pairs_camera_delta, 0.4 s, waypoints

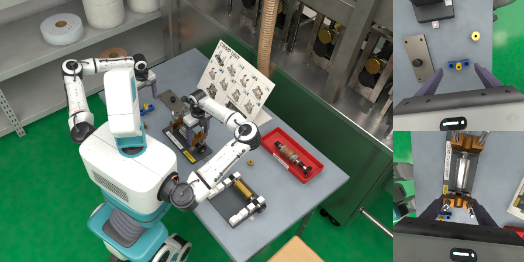R 5 30 1681, -1 64 77, 80 -46 39, 84. L -263 -153 1863, 0 64 77, -80 46 -39, 100. Base. Camera 1422, 0 -64 -77

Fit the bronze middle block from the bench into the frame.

R: position x=+0 y=+18 z=+22 rotation rx=+0.2 ry=+0.1 rz=-0.2 grip=-10 | L: position x=+0 y=+0 z=+0 rotation rx=+0.1 ry=+0.0 rz=+0.0 | base forward=+0 left=+0 turn_left=+0.0
